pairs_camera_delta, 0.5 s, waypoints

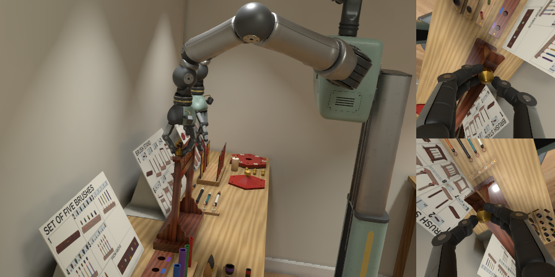R -57 -22 1601, -8 97 25, 80 21 -57, 19, tips 0 -22 145, 23 6 146, 0 15 146, -23 79 145. L -94 34 1384, -9 96 25, -96 -2 -27, 17, tips 0 18 145, 23 -12 146, 0 -17 147, -23 -78 145. Base. Camera 743, 9 -96 -25

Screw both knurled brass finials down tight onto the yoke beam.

R: position x=-2 y=+0 z=+1 rotation rx=-1.8 ry=+19.9 rz=+5.0 grip=-16 thumb thumb_x=+0 thumb_y=+19 thumb_z=-7 index index_x=+0 index_y=-12 index_z=-5 middle middle_x=+0 middle_y=-17 middle_z=-7 ring ring_x=+0 ring_y=+1 ring_z=+0 | L: position x=+3 y=+0 z=+0 rotation rx=-1.6 ry=+19.7 rz=+4.9 grip=-16 thumb thumb_x=+0 thumb_y=-19 thumb_z=-8 index index_x=+0 index_y=+14 index_z=-6 middle middle_x=+0 middle_y=+17 middle_z=-6 ring ring_x=+0 ring_y=-2 ring_z=+0 | base forward=+0 left=+0 turn_left=+0.0
